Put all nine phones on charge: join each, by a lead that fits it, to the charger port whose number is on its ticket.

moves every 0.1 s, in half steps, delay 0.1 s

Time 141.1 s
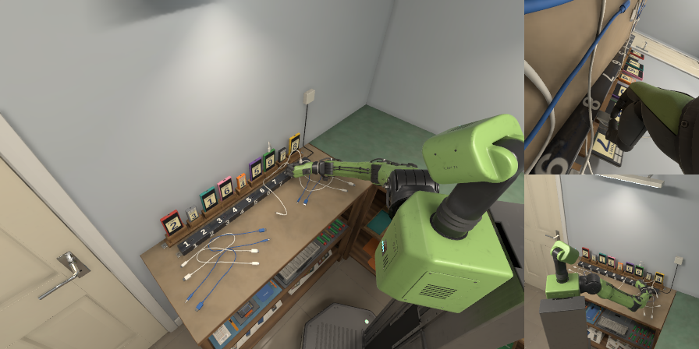C546 R532746501439522576422500437000t516536605i519558607m506543571r490541562e618692434

Rt503493501i499505500m500500502r500500503
Rt503495501i500501500
Ri500498501m500500501
R506502494498496499500t500501500
R513498489498490499500t499503500i500499500
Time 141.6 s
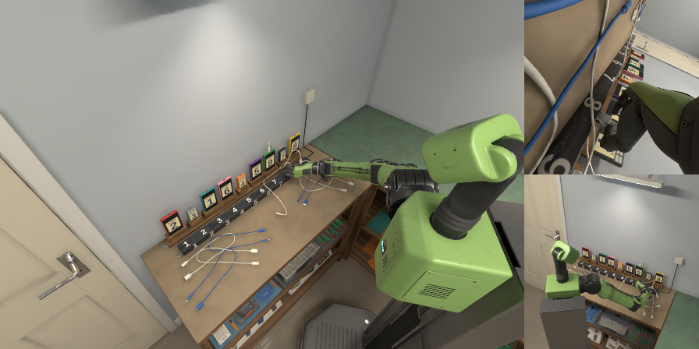C546 R532746501439522576422500437013t519526607i518565608m506543574r490540566e617693434

R527494478497484496500t499504500
R542490472496476495500
R554480465494468499500
R564472464492460503500
R565458467492458507500
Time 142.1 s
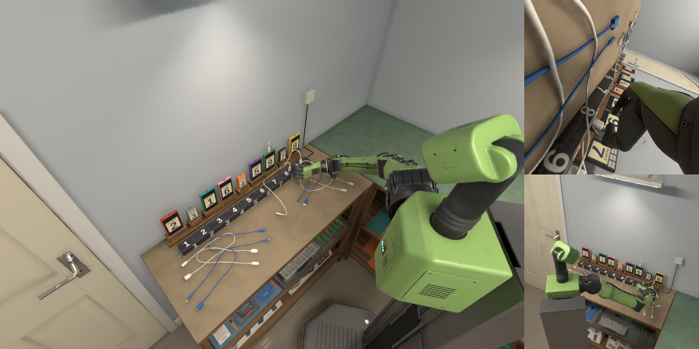C546 R543743493423526559439498421009t518530607i518564608m506543574r490540566e625685437

R559454470493460510500
R535466480495476509500
R514484491500490504500
hold
hold
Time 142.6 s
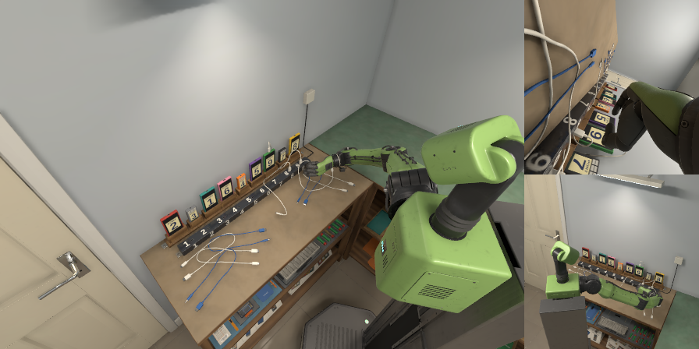C546 R551736489413524542455493411009t518530607i518564608m506543574r490540566e627680439

hold
hold
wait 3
B504500500
B515500500
B526500499
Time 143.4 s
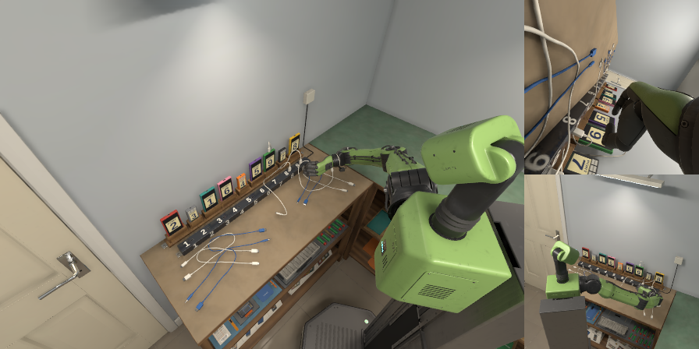C546 R550736489413523542455493411009t518530607i518564608m506543574r490540566e626681439

B528500499
B518500500
B507500506
B500500516
B499500523
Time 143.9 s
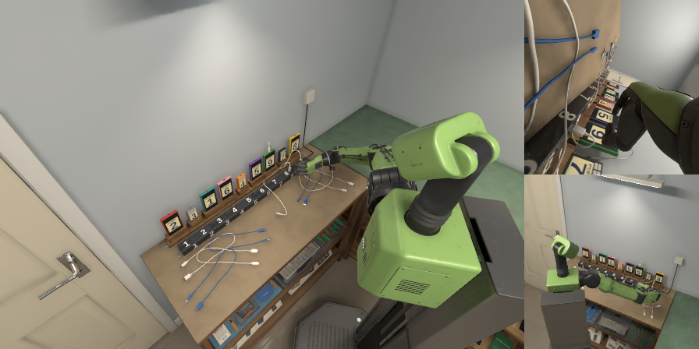C546 R539736491412524542456493411009t518530607i518564608m506543574r490540566e616681442

R496500498 B499500520
R493504500
hold
hold
hold
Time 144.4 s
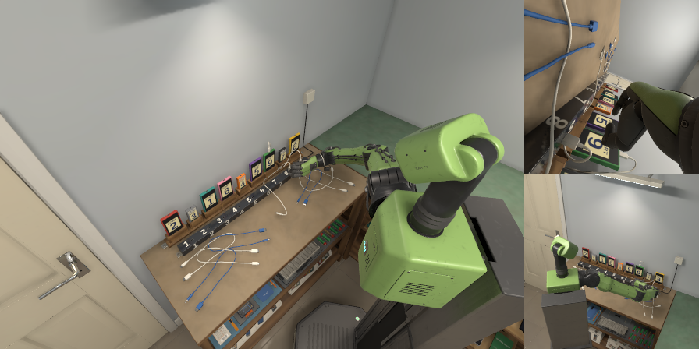C546 R533736488411524538459493409009t518530607i518564608m506543574r490540566e611681442

hold
hold
R494502494491500488500t499502500i500498500
R491502488483500474500t500502498i501496498m500500499r500500499
R483506478476502458500t500501500i500498500m500500501r499500500
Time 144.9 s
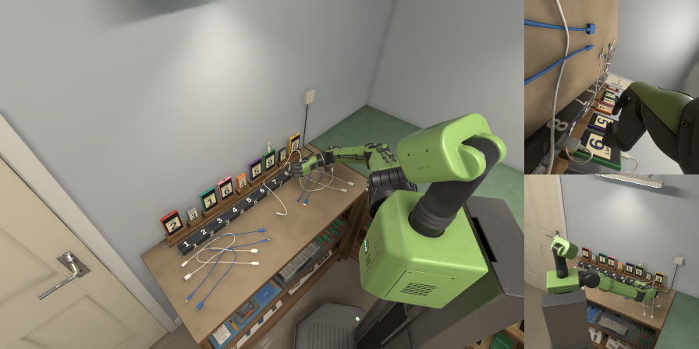C546 R532737487412530537459491409008t518531607i518564608m506543574r490540566e612680443

R476514467472508449500t500503498i500496498m500500499r500500499
R470520461474516445500t500508497i501492497m500500497r500500497
R470522461479522450500t500500499i500499500m500501500r501500500
R473522463483528458500t500497502i499503502m500500502r500500501
R478522463488534465500m500500502r500500502
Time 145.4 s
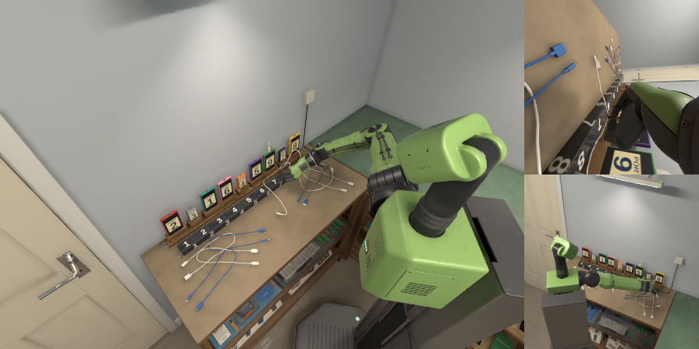C546 R527743479438570536444493417001t518535604i519558606m506544573r490540565e611662450

R480520467492536470500m500500501
R485516470495540476500
R489510472497542482500
R492504470498544487500
R497500470501544491500
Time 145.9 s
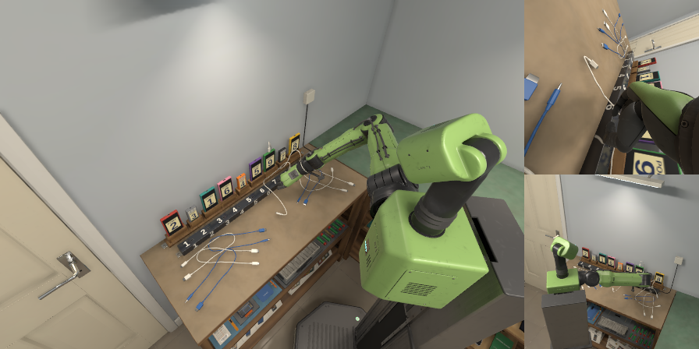C546 R524748471470583547419504441006t518532607i518562608m506544574r490540566e607654453

R501496470499548495500
R504490470498552499500
R507486469495554504500
R512482468493556508500
R515478467491560511500
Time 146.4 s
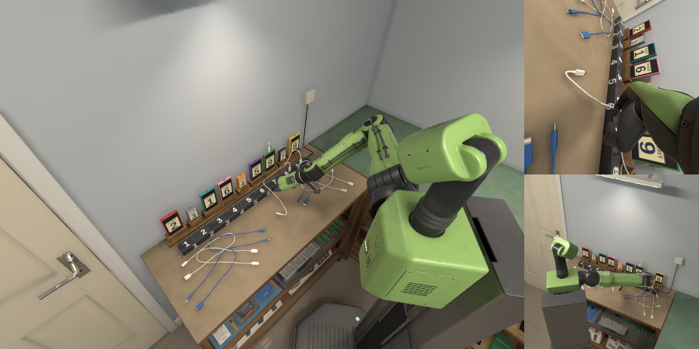C546 R526746464494585552402504482006t518532607i518562608m506544574r490540566e607655453

R515476467488562516500
R517476468486562520500
R516478470484560523500
R515482471481558524500
R512484472480558525500
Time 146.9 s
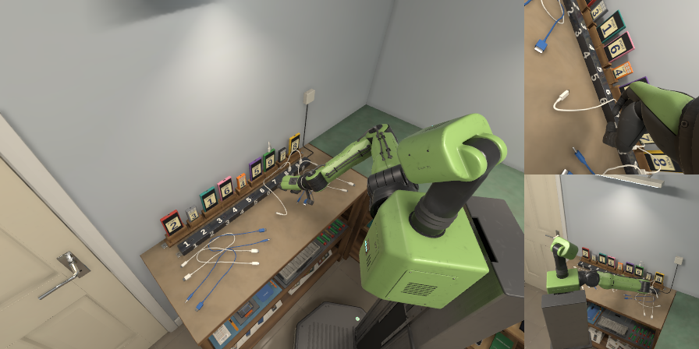C546 R530740454505592538410488541006t518532607i518562608m506544574r490540566e613665449

R512486472479558527500
R509488473479556527500
R509488473478556529500
R506492474478556529500
R506492474478556529500
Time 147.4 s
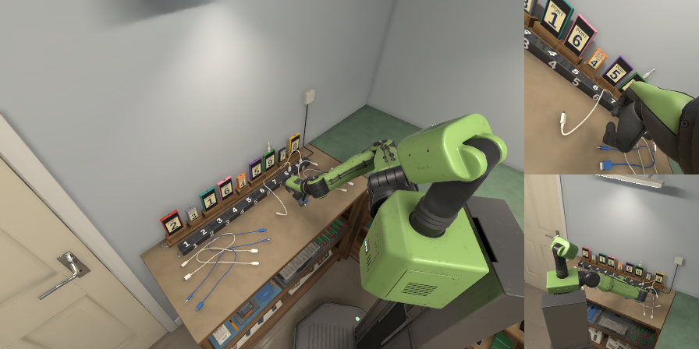C546 R532737447497598521442481579006t518532607i518562608m506544574r490540566e617676443

R505494475478556529500
R505496475478556529500
R504498474479556527500
R503498472477556526500
R501498470477556526500
